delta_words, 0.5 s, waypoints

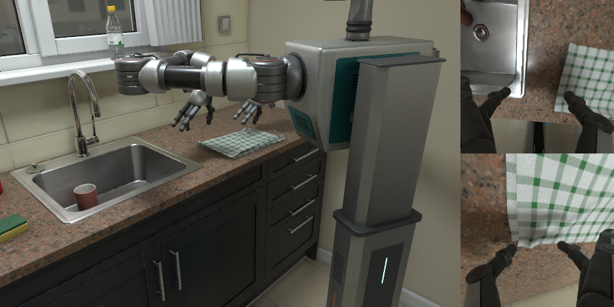R 85 528 1630, -33 94 -4, -57 -23 -79, 68, tips 0 -44 145, 23 100 131, 0 42 147, -23 102 129. L -130 437 1327, -14 99 9, 69 3 72, 90, tips 0 55 145, 23 -103 129, 0 -52 147, -23 -102 129. Base. Camera 750, -1 39 92, 100 2 0

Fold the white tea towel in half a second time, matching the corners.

R right 10 down 27 near 11 tipaway 0 open 1t500500500i500503497m500500500r500501500 L right 0 tipnear 1 open 1t500500500i500500500m500499500r500500500 B500500500
